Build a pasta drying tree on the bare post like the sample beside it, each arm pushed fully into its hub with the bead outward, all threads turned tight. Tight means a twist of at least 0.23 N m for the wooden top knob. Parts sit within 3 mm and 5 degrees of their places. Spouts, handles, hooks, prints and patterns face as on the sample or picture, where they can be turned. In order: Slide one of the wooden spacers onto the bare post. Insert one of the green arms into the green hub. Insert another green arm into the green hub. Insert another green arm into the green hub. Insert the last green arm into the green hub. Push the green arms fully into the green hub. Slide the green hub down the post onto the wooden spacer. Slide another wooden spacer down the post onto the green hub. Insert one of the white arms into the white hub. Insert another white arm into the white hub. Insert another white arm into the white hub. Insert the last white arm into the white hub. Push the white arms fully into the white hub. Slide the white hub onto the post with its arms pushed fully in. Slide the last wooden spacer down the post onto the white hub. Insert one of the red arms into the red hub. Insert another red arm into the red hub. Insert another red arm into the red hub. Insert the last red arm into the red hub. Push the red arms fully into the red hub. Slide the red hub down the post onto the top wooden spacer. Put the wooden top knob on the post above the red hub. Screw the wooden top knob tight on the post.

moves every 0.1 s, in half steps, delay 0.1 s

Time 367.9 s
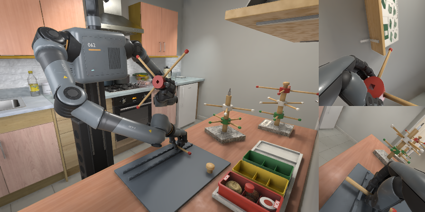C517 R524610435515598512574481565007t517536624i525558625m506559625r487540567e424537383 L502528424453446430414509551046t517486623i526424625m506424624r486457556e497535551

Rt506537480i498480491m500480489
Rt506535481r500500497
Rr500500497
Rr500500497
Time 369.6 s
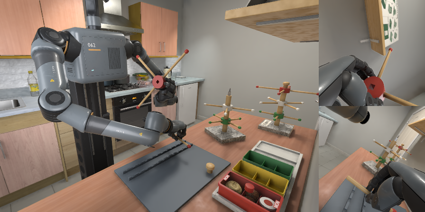C517 R521591428521590538574460554003t516538622i524557624m506557624r487542556e410541378 L501528424453446430414509551046t517486623i526424625m506424624r486457556e498535551

R482426430537504491500
R481422428537506491500
R480420431538508493500
R482420437540506493500
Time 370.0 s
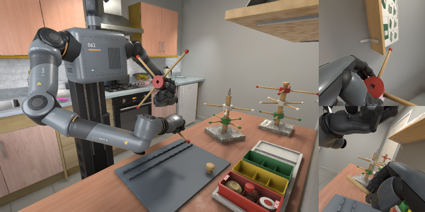C517 R518575414528575560573443537003t516538622i524557624m506557624r487542556e401542376 L502528424453446430414509551046t517486623i526424625m506424624r486457556e498535551

R485422442538506493500
R489424453538508493500
R491426469538508493500
R494434485537510491500
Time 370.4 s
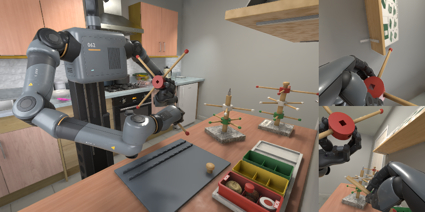C517 R515559404534557575572433519003t516538622i524557624m506557624r487542556e398542376 L502528424453446430414509551046t517486623i526424625m506424624r486457556e498535551

R497442505537510491500e485528534
R499452525536510494500e485534542
R499466532528508496500e486530539
R498482528518506497500
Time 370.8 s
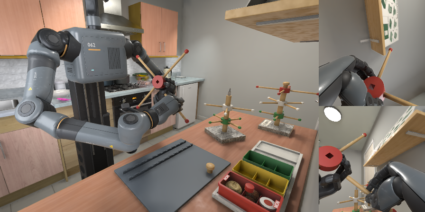C517 R515545404542534584569428495003t516538622i524557624m506557624r487542556e394547382 L501528424453446430414509551046t517486623i526424625m506424624r486457556e497535551

R499492517510502497500
hold
R500500500
hold
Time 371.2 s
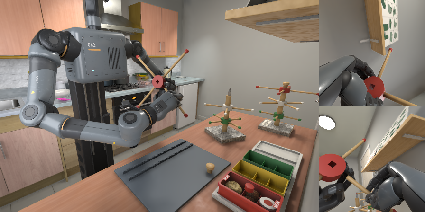C517 R515542408545525586567427487003t516538622i524557624m506557624r487542556e393551386 L502528424453446430414509551046t517486623i526424625m506424624r486457556e497535551

hold
hold
R499498502
R499496502498500499500
R495494504494502495500
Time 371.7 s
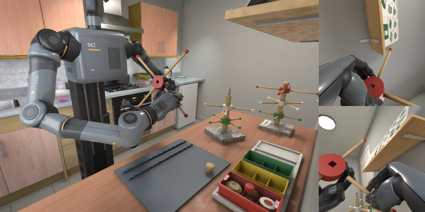C517 R514542408545526586567427487003t516538622i524557624m506557624r487542556e393550386 L502528424453446430414509551046t517486623i526424625m506424624r486457556e497535551

R493490506494502495500
R492490507497500497500
R493490506497500497500
R493494506
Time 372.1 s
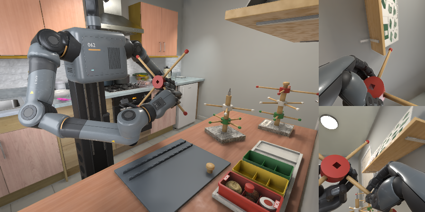C517 R513540410546527585565425489003t516538622i524557624m506557624r487542556e391551386 L502528424453446430414509551046t517486623i526424625m506424624r486457556e497535551

R493494506t507534481i498480490m500482490r500501500
R495494506
R495492506
R495494506
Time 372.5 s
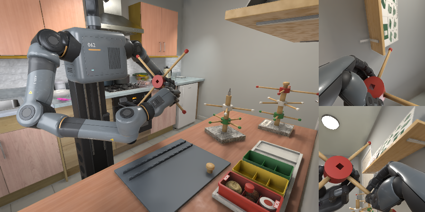C517 R512540410547528584564424489003t517538622i524557624m506557624r486543556e390551386 L501528424453446430414509551046t517486623i526424625m506424624r486457556e497535551

R495494506
hold
hold
R495492506 Lt502457487i499521495m499520493
R494490508502498499500 Li499521495m499520493
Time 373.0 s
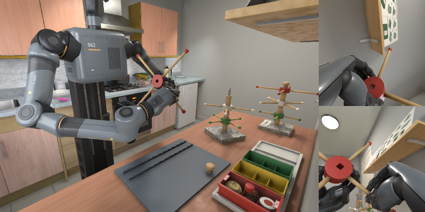C517 R512539410547528584565425489003t516538622i524557624m506557624r486543556e389551386 L501528424453446431414509551046t518486624i526424625m506424624r486457556e497535551

R490496509506500507500 Li499520495m499519493
R488500510510502514500
R488502510511502516500
R490500509510502512500 Li500519496m499518494
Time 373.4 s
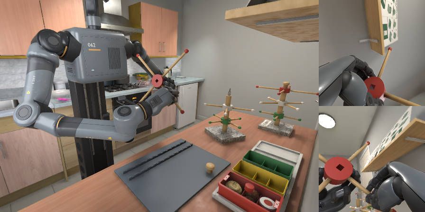C517 R511539411546527584568429485003t516538622i524557624m506557624r486543556e387551386 L501527424453446431415509551046t518487624i526425624m506425624r486457556e497535551

R496494507502498499500 Li500519496m499518494
R504486505491494484500 Li500519496m499518494
R509482502485492475500 Li500519496m499518494
R509480502484492473500 Li500519496m499519494
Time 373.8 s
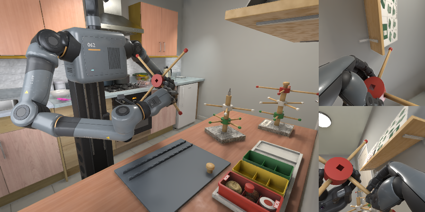C517 R511539411547527584567427486002t516538622i524557624m506557624r486543556e389551386 L501527424453446431415510551046t517487624i526425625m506425624r486457556e497535551

R505480503485492477500 Li500519496m499519494
R501482504489494482500 Li500519495m499519493
R496492507499498496500 Li500519495m499519493
R492500509509502510500 Li500519495m499519493
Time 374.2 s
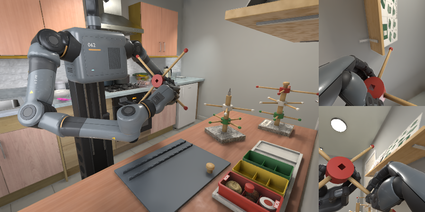C517 R512537410547529583557418496002t516538622i524557624m506557624r486543556e392550385 L501527424453446431415510551046t517487624i526425625m506425625r486457556e497535551

R488506510514502519500 Li500519496m499518494
R488506510514502519500 Li500518496m499518494
R493502506 Li500518496m499518494
R499498502502498499500 Li500519496m499518494
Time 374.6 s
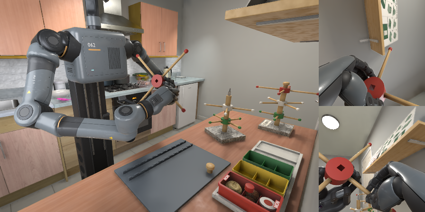C517 R511539411546528584566426488002t516538622i524557624m506557624r486543556e388550385 L501527424453446431415509551046t517487624i526425624m506425624r486457556e497535551

R504498499498498494500 Li500519496m499518494
R506500498496498495500 Li500519496m499518494
R504500499 Lt503456486i500519495m499519493
Li500519495m499519493
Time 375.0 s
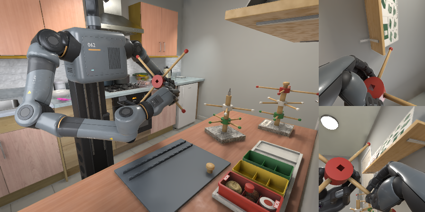C517 R512539411546527584565425489002t517538622i524557624m506557624r486543556e390550385 L501528424453446430414509551046t516487624i526425625m506424625r486457556e498535551

Li500519495m499519493
Li500519495m499519493
Rt506526488i499485494m500486493 Lt505457487i500519496m499519493
Rt502509497i500495498m500495498 Li500519496m499519493
R500500500t500499500i500501500m500501500 Li500519495m499519493
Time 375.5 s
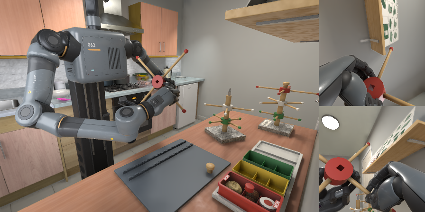C517 R512539410546527584565424489003t517538622i524557624m506557624r486543556e390550385 L501528424453446430414509551046t516487623i526425624m506424625r486457556e498535551

Rt500499500i500501500 Li500519495m499519493
Rt500499500i500501500m500501500 Li500519495m499520493
R496498495t500499500i500502500m500502500 Li500519495m499520493
R492494488t500494500i501506500m500506500r500499502 Lt506457487i500519496m499520493
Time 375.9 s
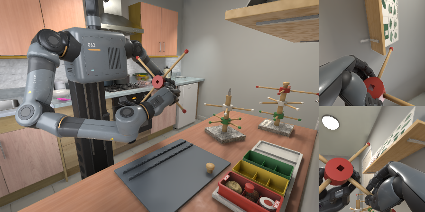C517 R512539410546527584565424489007t516535623i525559624m506559625r486543556e390550385 L502528424453446430414509551046t516487623i526425624m506424625r486457556e498535551

R486490475498498501500t500492500i501507500m500507499r500499505 Li500519496m499520493
R480486466496496499500i500504500r500499505e489488482 Li500519496m499520493
R470478461486490502500m500502500r500499505e487472462 L498500499502504501500i500520495m499520493
R457470460474484505500r500499505e483454442 L497502497504508505500i500520495m499520493
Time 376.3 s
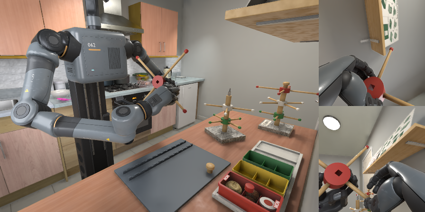C517 R508537405544530585565424493021t516528623i525566624m506566624r487542561e387547380 L502528424453446430414509551046t516486624i526424624m506424625r486457556e498535551

R447458459470480504500t500500501r500499504e477440434 L491506492507514510500i500520495m499520493
R437454462468478503500i500501500r500499503e470436438 L481510485512520513500i500520495m499520493
R427448465468478503500 L468518474515524515500i500519495m499520493
R422446466468480503500 L458526464517526514500i500519495m499520493
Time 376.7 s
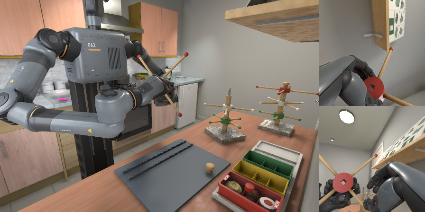C517 R498530397533548582567427516022t516528624i525566624m506566624r487540566e383537370 L499530422450447432420500559046t516486624i526424624m506424625r486457556e501532551

R420448469468482503500 L447534455517528514500i500519496m499520493
R420452469468482503500 L441538448518528513500i500519496m499520493
R423456472468480503500 L436542446520528511500t506457487i500519496m499520493
R424458474468480503500 L435546442519526509500i500520495m499520493e536504431
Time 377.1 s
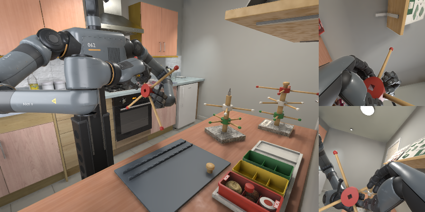C517 R478519388520570569564437545022t516528624i525566624m506566624r487540566e371518360 L487538412441449437436482575046t516486624i526424624m506424625r486457556e509533539

R429464477468482503500 L435548440521526507500i500520495m499520493
R434470480468482503500 L435548440520526505500i500520495m499520493e536496417
R441476482465482502500 L437548439522526504500t506457486i500520495m499520493e535492411
R446484485465484502500 L439548441524526504500i500520495m499520493e530488408
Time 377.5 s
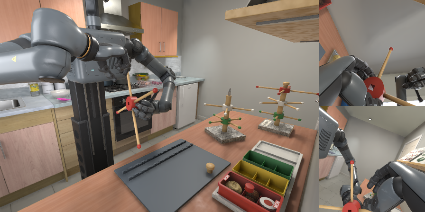C517 R463513383510585551558453567022t516528624i525566624m506566624r487540566e364505357 L472549399432454443453467582046t516486624i526424624m506424625r486457556e516533521

R453492489466484504500 L440548442524526504500i500520496m499520493e525484405
R458498491466484504500 L443546446525526501500t506457487i500520496m499520493e526470397
R467504493466486504500 L451544452527524500500i499520495m499520493e524458397
R474512495468486503500 L458542456527524500500i499521495m499520493e517454401
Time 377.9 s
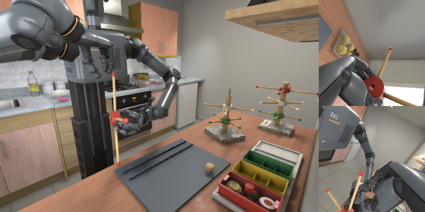C517 R454511380505595531551471581022t516528624i525566624m506566624r487540566e361498357 L461558388424461449468454583045t517486623i526424625m506424625r486457556e520530505

R481518499468486503500 L464538462527524500500
R486522502470488503500 L471534471527524499500
R492518502476490503500 L479530479527522499500i499521495m499520493
R497514503486494502500 L488526487524518497500i499521495m499520493
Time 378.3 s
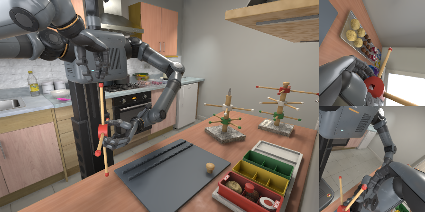C517 R449515378501600508543493590022t516528624i525566624m506566624r487540566e359493358 L453567380415470456482438576045t518486624i526424625m506424625r486457556e523519484

R501506502494498500500 L494518493520512496500i499521495m499520493
L497510497512508499500i499521495m499520493
L498504501506504498500i499521495m499520493
R501500502500500500500 L501500502t504458487i499521495m499520493
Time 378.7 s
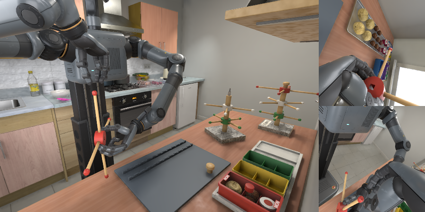C517 R449517378500600501540499591022t516528624i525566624m506566624r487540566e359492358 L451571378411476461489428568045t518486624i526424625m506424625r486457556e522510473

Li500521495m499520493
Li500521495m499520493
Li500521495m499520493
Rt501504500i500498500m500498500 Li500521495m499520493
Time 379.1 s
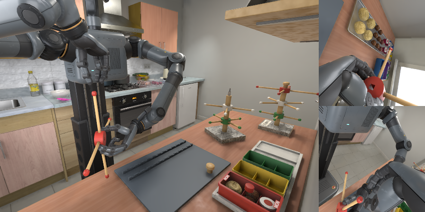C517 R449517378500600501540499591022t516528624i525566624m506566624r487540566e359492358 L451571378411477461489427568045t517486623i526424625m506424625r486457556e522509473

R498504501t501506500i500496500m500495500 L500502500i500521495m499520493
R499508502t500506500 L501502502499500502500i500521495m499520493
R501510504t500505500i500496500m500495500 L501504504i500521495m499520493
R501510504t500505500i500496500m500495500 L503506503499500502500i500521495m499520493
R501510502t500505500i500496500m500495500 L505508503497500503500i500521495m499520493
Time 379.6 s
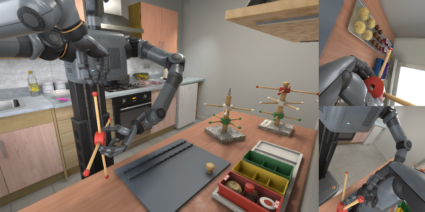C517 R449519378500600501540499591010t517535624i525562624m506560625r487540566e359492358 L451572378411476461490428568045t517486623i526424625m506424625r486457556e522510473

R501510502t500505500i500496500m500495500 L503510503497500503500i500521495m499520493
R501510502t500505500i500496500m500495500 L501508504i500521495m499520493
R499510502i500496500m500495500 L502508501498500501500i500521495m499520493
R499510502i500495500 L502508501i500521495m499520493
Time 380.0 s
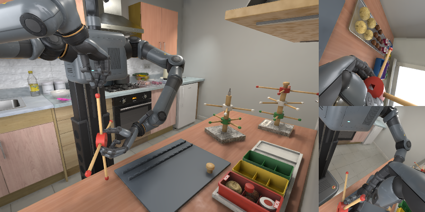C517 R449521379500600501540499591000t517541624i524557625m506554625r487540566e358493358 L452574379411474462491429569045t517486623i526424625m506424625r486457556e521513474

R501508502i500495500 L500506500i500521495m499520493
R501510502t500506498i500498499m500497499 L498504501i500521495m499520493e495498491
R501510502t501513495i500495498m500494497r500500498 L498506501i500521495m499520493e495494489
R499508502t501508497i500498498m500496498r500500497e502510499 L500506500i500521495m499520493e495496491
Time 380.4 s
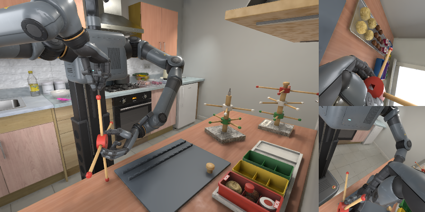C517 R449523379500600501540499591000t517541624i524553625m506551625r487540566e358493358 L452575379411474462491429570045t517486623i526424625m506424625r486457556e521513473

R499504502t501503499i500499499m500499499r500500497e502510499 L500506500i500521495m499520493e498496494
R501502502t501503499m500499499r500500497 L501506502i500521495m499520493
Rr500500497 L501508502i500520495m499520493
R500500500i500498500r500501498 L500500500i500520495m499520493
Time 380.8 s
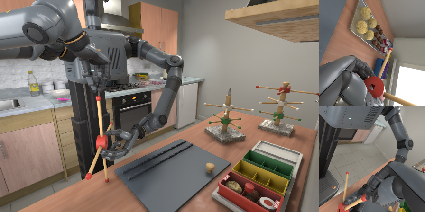C517 R449524380500600501540499591000t517543623i524555624m506551624r487540562e358494358 L452576379411473462491429570046t517486624i526424625m506424625r486457556e520512471

Li500520495m499520493
Li500520495m499520493
Li500520495m499520493
L501500502i500520495m499520493
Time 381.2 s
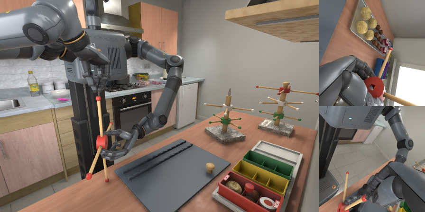C517 R449524379500600501540499591000t517543623i524555625m506551624r487541561e358494358 L452576379411474462491429570045t517486624i526424625m506424625r486457556e520512471

Rt500504499 Li500520495m499520493
Li500520495m499520493
R500502500 Li500520495m499520493
R499508498 Li500520495m499520493
R499512498 Li500520495m499520493
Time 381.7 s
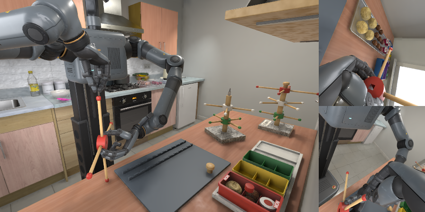C517 R449525379500600501540499591000t517543624i524555625m506551624r487541561e358495358 L452576379411474462491429570045t517486623i526424624m506424625r486457556e520512472

R500514500 Li500520495m499520493
R500512500 Li500520495m499520493
R500510500 Li500520495m499520493
R500508500 Li500520495m499520493
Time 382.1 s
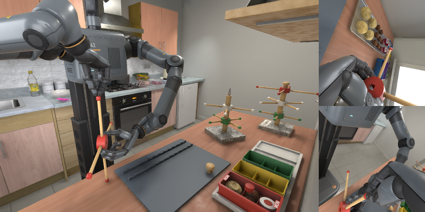C517 R449527379500600501540499591000t517543624i524555625m506551624r487541561e358495358 L452576379411474462491429570045t517486623i526424624m506424625r486457556e520512472

R500506500 Li500520496m499520493
R500504500 Li500520496m499520493
Rt501508498i500497499m500497499r500500501 Li500520495m499520493
Li500521495m499520493
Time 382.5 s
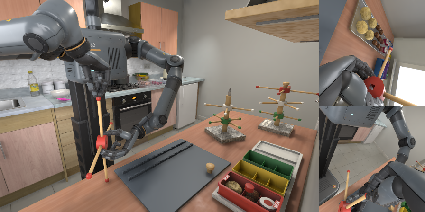C517 R449528379500600501540499591000t517544624i524555625m506551624r487541561e357496359 L452576379411474462491429570045t517486623i526424625m506424625r486457556e520512472

Rr500500502 Li500521495m499520493
Li500520495m499520493
Li500520495m499520493
R500504500 L502500501i500520495m499520493
L505498503501500496500i500520495m499520493
R500506500 L505496503i500520495m499520493
R500510500 Li500520495m499520493
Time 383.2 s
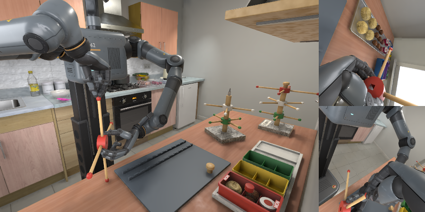C517 R449528379500600501540499591000t517544624i524555625m506551624r487541563e357496359 L452576380411475462490429570045t517486623i526424625m506424625r486457556e521511472

R500514500 L502498499i500521495m499521493
R500518500 Li500521495m499521493
R499520498 L499500498i500521495m499521493
R499524496 L499502498i500521496m499521493
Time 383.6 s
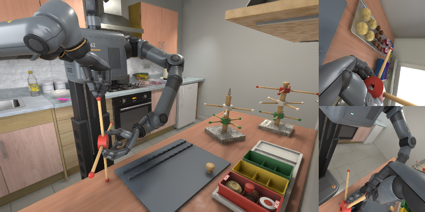C517 R449529380501600501540499592000t517544624i524556625m506550624r487541563e357496359 L453576380411476462490429570045t517486623i526424624m506423625r486457556e521511472

R499528496 Li500520496m499521493
R499530496 L501504498i500521495m499521493
R499530496 Li500521495m499521493
R498532494 L501506498i500521495m499521493
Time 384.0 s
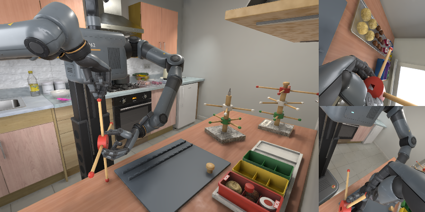C517 R449530380501600501540499592000t517545624i524557625m506550624r487541563e357496359 L453576380411475462490429570046t517486623i526424625m506424625r486457556e521511472

R498532494 Li500520495m499521493
R498530494 L501506498i500520495m499520493
R498528494 Li500520495m499520493
R498528494 L501506498i500520496m499521493
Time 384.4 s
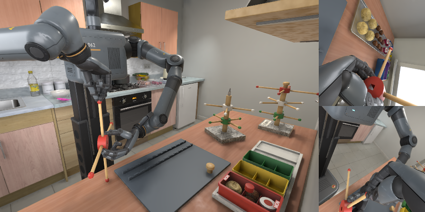C517 R449532380501600501540499592000t518545623i524557626m506550624r487541563e357497359 L453576380411475462490429570046t517486623i526424625m506424625r486457556e520512472

Li500520496m499521493
Li500520495m499521493
Li500521495m499521493
Li500521495m499521493
Li500520495m499521493
L503502497499500498500i500520495m499521493
R500526494 L503500497499500496500i500520496m499521493
